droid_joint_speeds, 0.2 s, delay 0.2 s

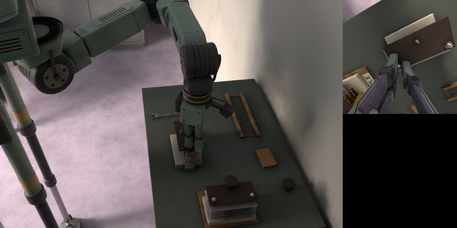R joints -21 100 78 121 75 95 -62, 529 -266 866, 0 0 -100, 65 76 0, 6. Torso joints 582. Base. Camera 260 -808 1528, 26 68 -69, 93 -36 -1

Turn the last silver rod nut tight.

[0.00, 0.03, 0.03, 0.00, -0.01, -0.03, 2.17, 1.00, 0.003, 0.000, 0.000, 0.00]
